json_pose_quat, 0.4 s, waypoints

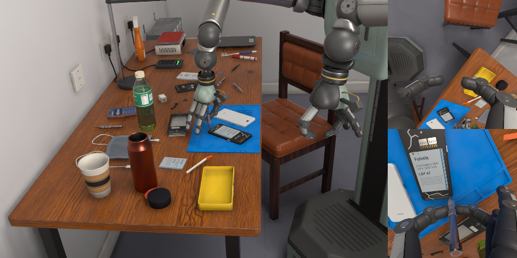R 558 -205 61, 1 -4 -100, 92 39 0, 5, tips 0 -13 129, 23 81 144, 0 10 131, -23 81 144. L 473 287 217, 18 1 -98, 98 -2 18, 26, tips 0 23 129, 23 -102 129, 0 -21 131, -23 -102 129. Base. Camera 1066 996 770, -30 -81 -49, -92 39 -8
{"right": {"position": [0.558, -0.205, 0.061], "rotation": [0.015, 0.552, 0.834, -0.012], "gripper": 0.005, "thumb": [0.000, -0.013, 0.129], "index": [0.023, 0.081, 0.144], "middle": [0.000, 0.010, 0.131], "ring": [-0.023, 0.081, 0.144]}, "left": {"position": [0.473, 0.287, 0.217], "rotation": [0.062, 0.711, 0.698, 0.068], "gripper": 0.026, "thumb": [0.000, 0.023, 0.129], "index": [0.023, -0.102, 0.129], "middle": [0.000, -0.021, 0.131], "ring": [-0.023, -0.102, 0.129]}, "base": [0.000, 0.000, 0.000]}

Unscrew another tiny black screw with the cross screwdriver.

{"right": {"position": [0.557, -0.202, 0.059], "rotation": [0.015, 0.102, 0.995, -0.002], "gripper": 0.000, "thumb": [0.000, 0.008, 0.113], "index": [0.023, 0.082, 0.144], "middle": [0.000, -0.023, 0.099], "ring": [-0.023, 0.082, 0.144]}, "left": {"gripper": 0.027, "thumb": [0.000, 0.024, 0.129]}}
